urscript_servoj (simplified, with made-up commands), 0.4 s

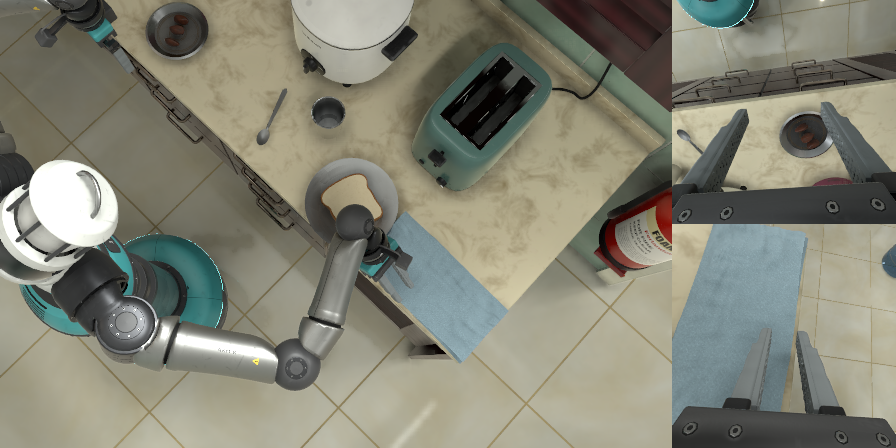R joints 73 60 -69 91 -135 112 103, 437 -453 849, 2 -63 -78, -99 -10 6, 27. L joints 124 65 -96 110 -68 108 -133, 334 266 989, 0 0 -100, 0 100 0, 80. Torso joints 100. Camera 239 -454 2188, 14 14 -98, 72 -69 1
right: servoj([1.2703, 1.0399, -1.2012, 1.5870, -2.3618, 1.9555, 1.7963])
right: rq_move(169)
left: servoj([2.1639, 1.1417, -1.6760, 1.9134, -1.1826, 1.8919, -2.3195])
left: rq_move(0)
set_torso([0.100])

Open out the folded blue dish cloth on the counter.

right: servoj([1.2517, 1.0428, -1.1987, 1.5860, -2.3613, 1.9419, 1.8144])
